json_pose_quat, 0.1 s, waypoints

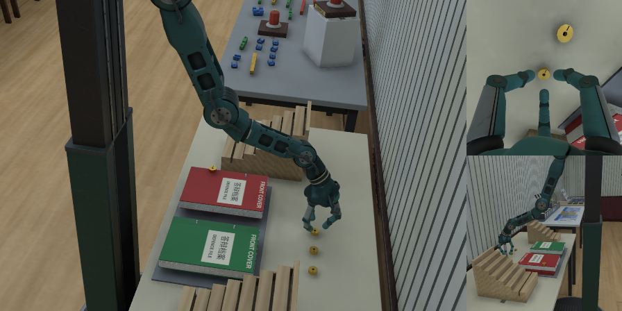R 500 49 785, -1 0 -100, -100 9 1, 37, tips 0 -27 152, 23 13 153, -23 13 152. Base. Camera 396 -1266 1900, -10 82 -57, 99 16 6
{"arm": {"position": [0.500, 0.049, 0.785], "rotation": [0.003, 0.676, -0.737, -0.002], "gripper": 0.037, "thumb": [0.000, -0.027, 0.152], "index": [0.023, 0.013, 0.153], "middle": [-0.023, 0.013, 0.152]}, "base": [0.000, 0.000, 0.000]}

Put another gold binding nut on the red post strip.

{"arm": {"position": [0.500, 0.049, 0.757], "rotation": [0.002, 0.674, -0.739, -0.004], "gripper": 0.036, "thumb": [0.000, -0.026, 0.152], "index": [0.023, 0.014, 0.152]}}
